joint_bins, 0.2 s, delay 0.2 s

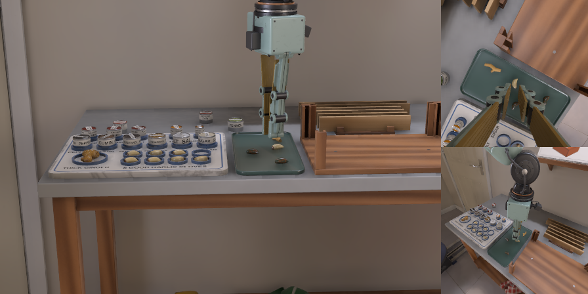R joints 63 62 66 0 53 7, 481 -877 61, -1 2 -100, -93 -36 1, 20. Torso joints 165. Camera -1024 -741 472, 96 -1 -29, -2 -100 -1

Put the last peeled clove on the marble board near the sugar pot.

128 129 127 128 128 128 28 128
